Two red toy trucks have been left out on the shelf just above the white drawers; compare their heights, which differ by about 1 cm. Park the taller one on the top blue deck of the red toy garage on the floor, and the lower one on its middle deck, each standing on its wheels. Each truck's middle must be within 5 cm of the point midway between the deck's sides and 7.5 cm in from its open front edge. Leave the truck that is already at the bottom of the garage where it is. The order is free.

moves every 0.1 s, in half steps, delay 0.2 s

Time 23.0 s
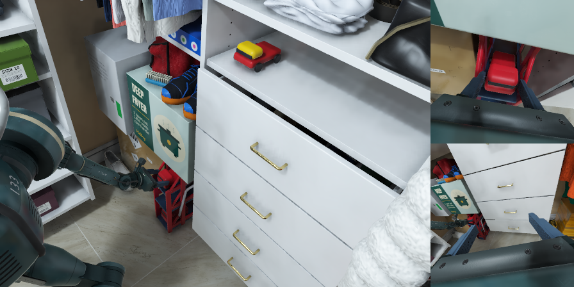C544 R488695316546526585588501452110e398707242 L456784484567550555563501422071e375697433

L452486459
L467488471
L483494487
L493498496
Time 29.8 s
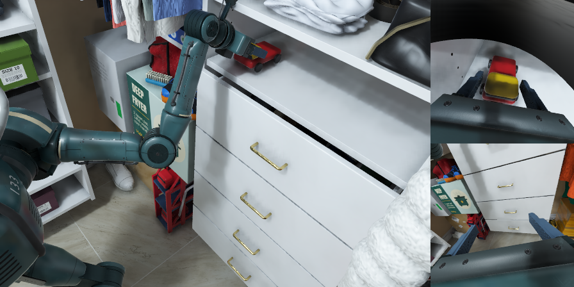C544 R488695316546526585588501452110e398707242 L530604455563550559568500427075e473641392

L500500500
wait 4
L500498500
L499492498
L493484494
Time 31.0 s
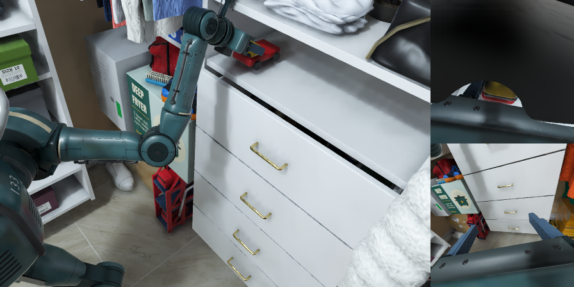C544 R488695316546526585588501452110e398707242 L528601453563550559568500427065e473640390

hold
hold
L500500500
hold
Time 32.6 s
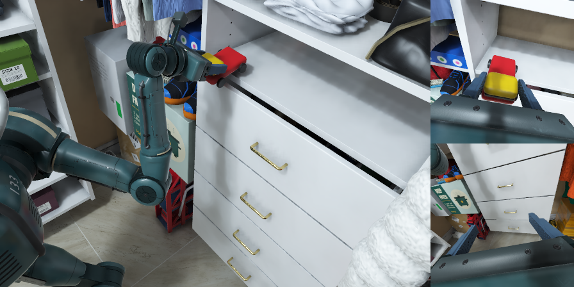C544 R488695316546526585588501452110e398707242 L501603429560533573575511434065e468660373

L462514472534478504500
L462516474534478506500
L462524474533478508500
L458542473531476509500
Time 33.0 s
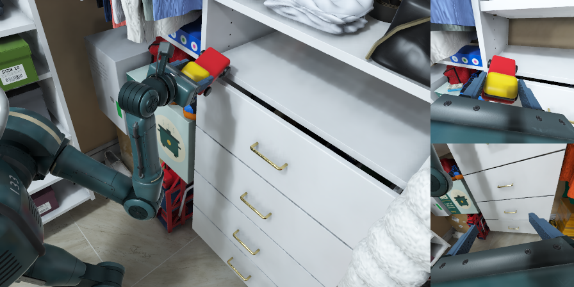C544 R488695316546526585588501452110e398707242 L493606422547514587583527451065e462675375

L454564472526476510500e441584531
L455586476517480507500e428588531
L461604484507486504500e415584521
L467612490498490501500e403578503
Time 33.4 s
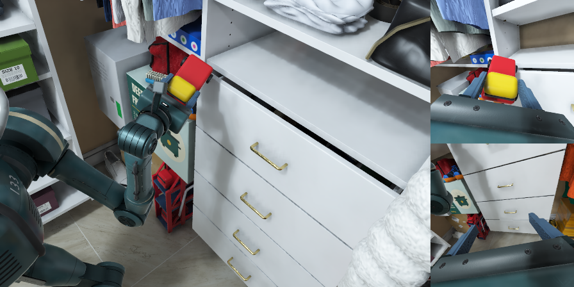C544 R488695316546526585588501452110e398707242 L483619416530497595587541473065e450692380

L473616494492496500500e401568511
L476618497488500497500e414552546
L479620500485502496500e419542564
L482620503481504494500e420532560
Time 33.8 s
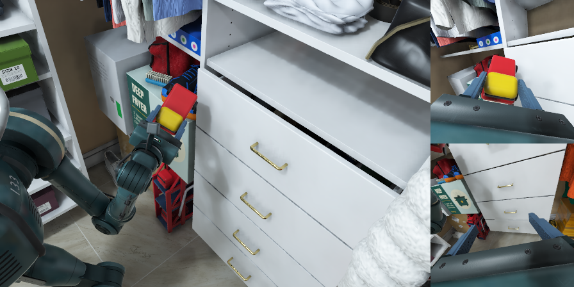C544 R488695316546526585588501452110e398707242 L477640414527500596588540475065e430707385

L484620506477506493500e413528541
L486622506475506493500e407524527
L488622507475506493500e398520506
L490620507473508492500
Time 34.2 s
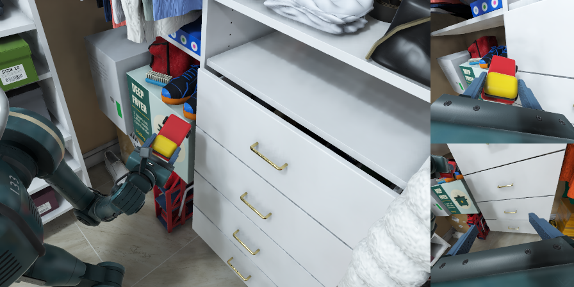C544 R488695316546526585588501452110e398707242 L473665415531512594589532467065e412713394

L489622509471508493500
L486620511473508494500e401498502
L486620513474508495500e404492501
L483618514474508495500e408486500
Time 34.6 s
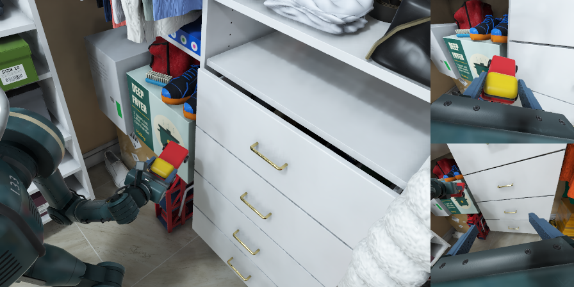C544 R488695316546526585588501452110e398707242 L471690417537529589588520457065e391714395

L480618517474506497500e418482511
L477616522478506498500e426478524
L473612528480508498500e432474534
L470610531482508499500e437472538
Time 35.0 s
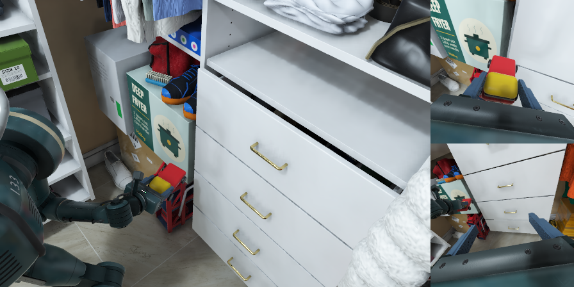C544 R488695316546526585588501452110e398707242 L468715420542543580586508450065e373711397

L467606534484508499500e445470540
L463602539485510500500
L460598543487512500500
L457594548492512500500
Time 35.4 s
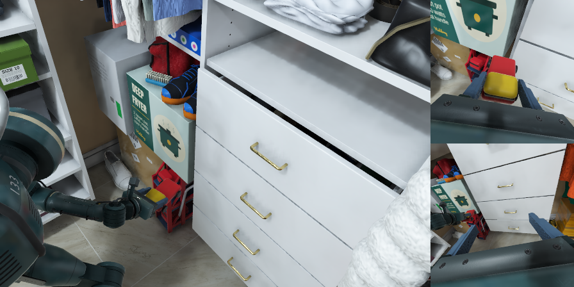C544 R488695316546526585588501452110e398707242 L462738427547552571583501444065e361705406

L454592551494512500500e469466541
L450584556496512499500e474468540
L449578562498514499500e478470533
L445572567502514499500e482476526
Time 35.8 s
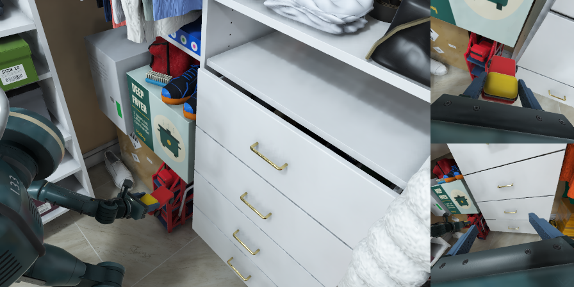C544 R488695316546526585588501452110e398707242 L452758437553556563578497437065e354698414

L442566569505516497500
L443558567507514498500
L447548561507514498500
L455536554507512498500
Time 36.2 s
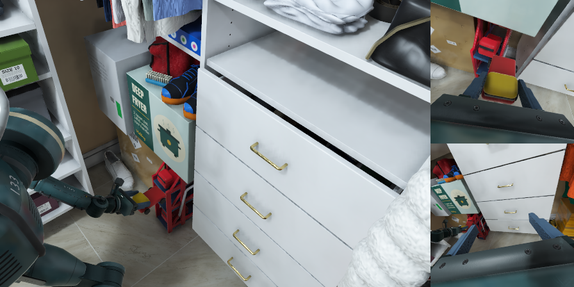C544 R488695316546526585588501452110e398707242 L439775452562554557569498428065e351694418

L462526545506510495500
L474516532505506497500
L483510522503504497500
hold
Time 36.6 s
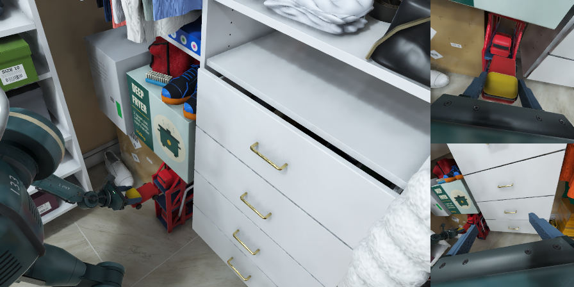C544 R488695316546526585588501452110e398707242 L431781461567551555564499423065e352692422

L499500504
hold
L500500500
hold
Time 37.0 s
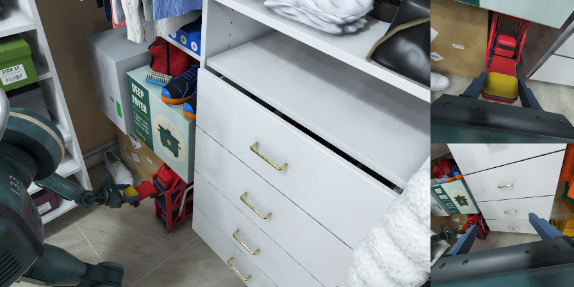C544 R488695316546526585588501452110e398707242 L430782463568550554563499422065e353692424

R500506500e500506500 L500506500e501506502
R500520500e500518500 L500518500e501516504
R500534500e500534500 L500532500e499532502
R500544500e500542500 L500544500e500542500
R500554500e496546501 L500554500e506550500
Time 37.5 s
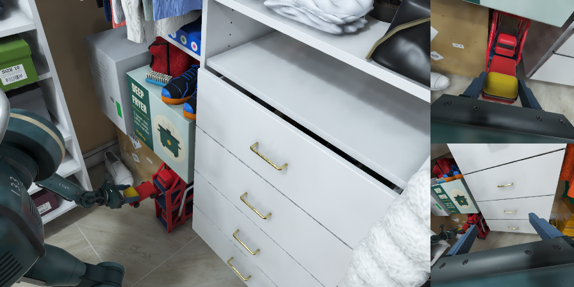C544 R488698316546526585588501452110e398711242 L430785463568550554563499422065e353695424

R500554500e496546501 L500552500e506548500
R500546500e498544501 L500544500e502544501
R500540500e500542500 L500540500e500542500
R500542500e500542500 L500542500e500542500
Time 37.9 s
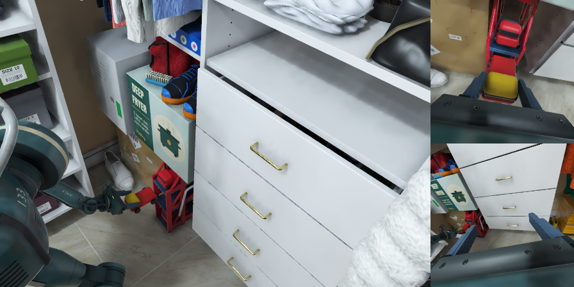C544 R488708316546526585588501452110e397720242 L430796463568550554563499422065e354705424

R500542500e500542500 L500542500e500542500
R500542500e500542500 L500542500e500542500
R500540500e500542500 L500540500e498542499
R500542500e500542500 L500540500e498542499
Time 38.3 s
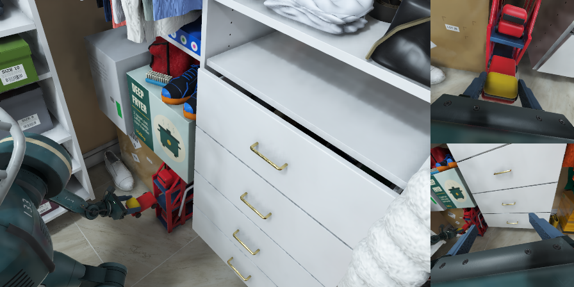C544 R488717316546526585588501452110e397729242 L430804463568550554563499422065e355714424

R500540500e500542500 L500540500e498540499
R500542500e500542500 L500540500e500540500
R500540500e501542498 L500538500e498540501
R500532500e505542497 L500530500e491536502
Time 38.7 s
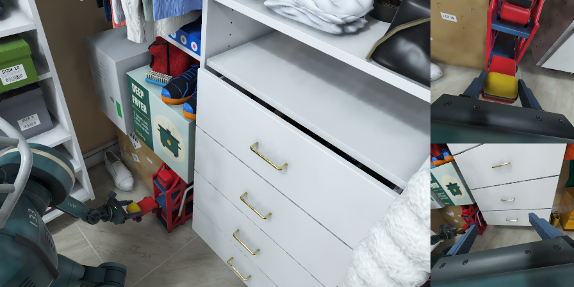C544 R488726316546526585588501452110e397738242 L430813463568550554563499422065e355723424

R500518500e505530497 L500518500e490524499
hold
hold
hold
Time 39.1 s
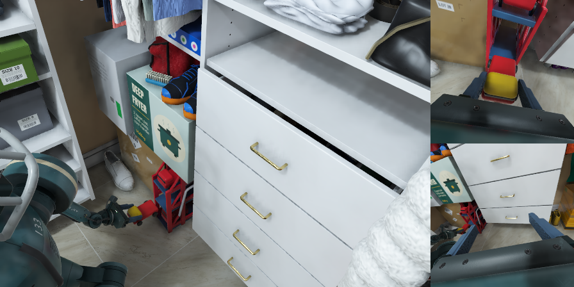C544 R488731316546526585588501452110e398744241 L430818463568550554563499422065e353728424

hold
hold
L513502512502500501500
L526502524
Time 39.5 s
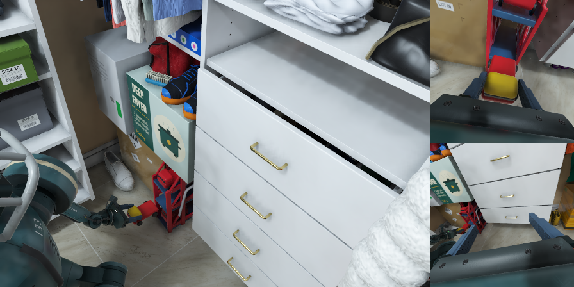C544 R488731316546526585588501452110e398744241 L430818463568550554563499422065e353728424

L540500535502502501500
L546500541
L554500543
L557500546
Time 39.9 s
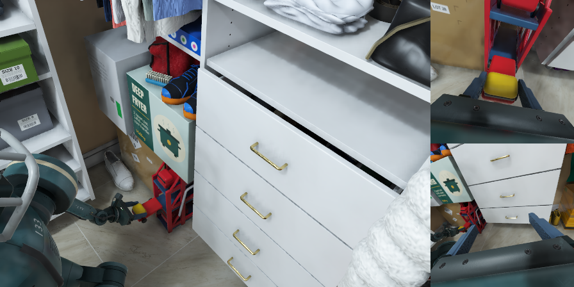C544 R488731316546526585588501452110e398744241 L437819469568550554562500422065e359730427

L557500546
L557500546
L556502543
L552502542
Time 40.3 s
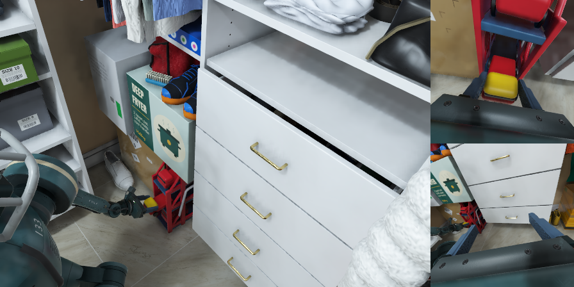C544 R488731316546526585588501452110e398744241 L449819479568550554562501422065e369733431

L542502535
L534502527
L527506521
L522506517
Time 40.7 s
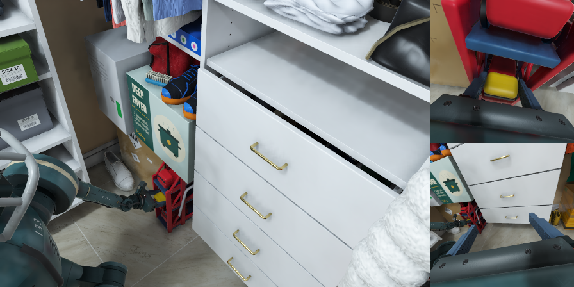C544 R488731316546526585588501452110e398744241 L459820486568550554562501422065e379735434

L512504510
L503502503
hold
hold
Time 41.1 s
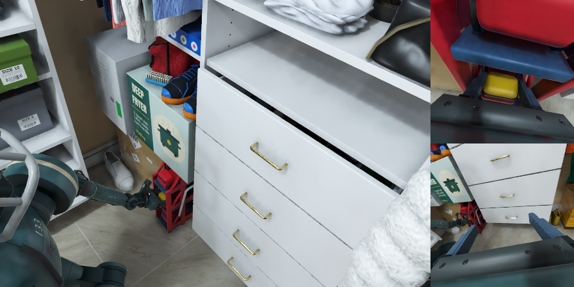C544 R488731316546526585588501452110e398744241 L462821489568550554562501422065e384735435

hold
L500502500
L500504500
L500508500
L500500500
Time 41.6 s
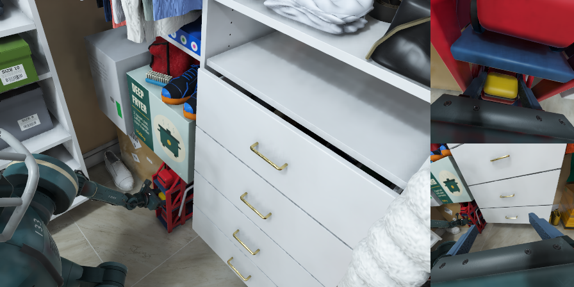C544 R488731316546526585588501452110e398744241 L462821489568549554562500422065e385735435

hold
hold
hold
hold
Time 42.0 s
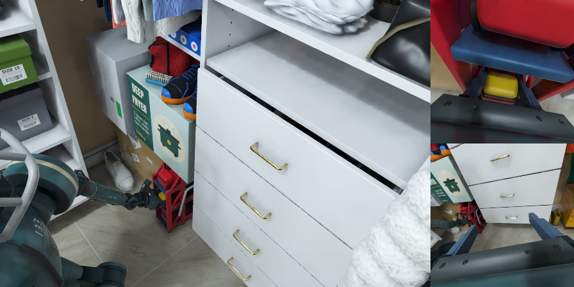C544 R488732316546526585588501452110e398744241 L462821489568550554562501422065e384735435

hold
L500500500500500500510
L500500500500500500505
hold
hold
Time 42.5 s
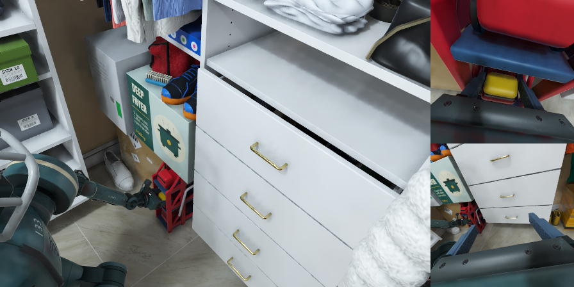C544 R488731316546526585588501452110e398744241 L462821489568550554562500422070e384735435

L492500493
L480500484
L465498471
L451496461
L441494453
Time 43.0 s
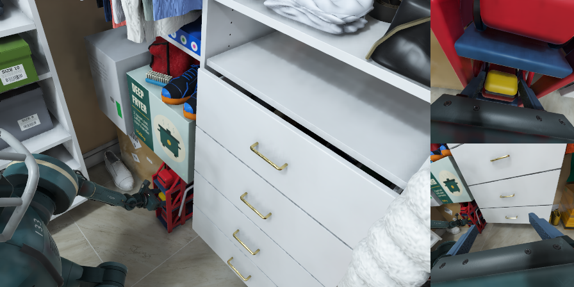C544 R488731316546526585588501452110e398744241 L459821487568550554562500422070e379735434

L434492447
L432490447500500500539
L432488447
L445488455
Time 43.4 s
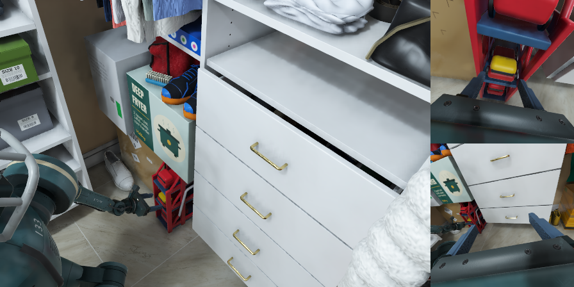C544 R488731316546526585588501452110e398744241 L446819477568550554562500422071e365732430

L460494465
L478496481
hold
L498500499
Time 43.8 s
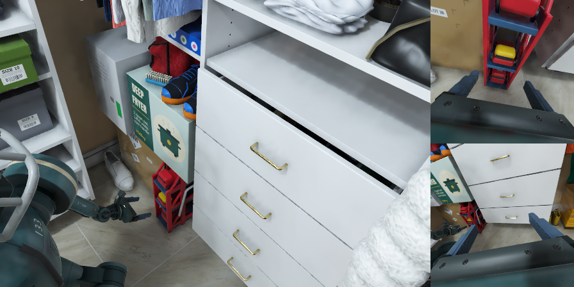C544 R488731316546526585588501452110e398744241 L436817468568550554562500422106e357728427

L500500500
hold
hold
hold
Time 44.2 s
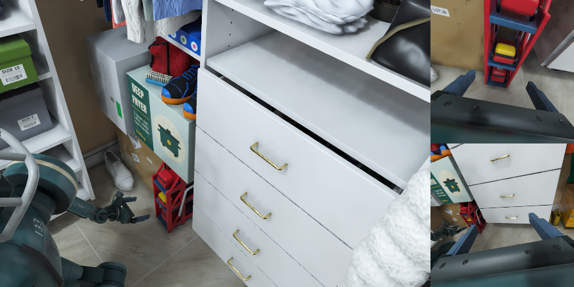C544 R488731316546526585588501452110e398744241 L435817468568550554562500422109e356728427

hold
hold
hold
hold
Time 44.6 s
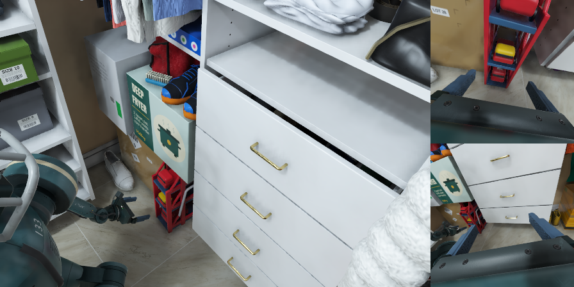C544 R488731316546526585588501452110e398744241 L435817468568550554562500422109e356728427

hold
hold
hold
hold
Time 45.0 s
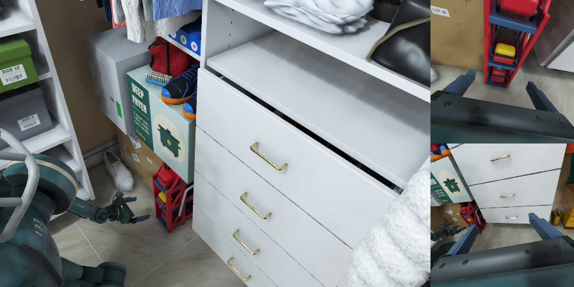C544 R488731316546526585588501452110e398744241 L435817468568550554562500422109e356728427

done
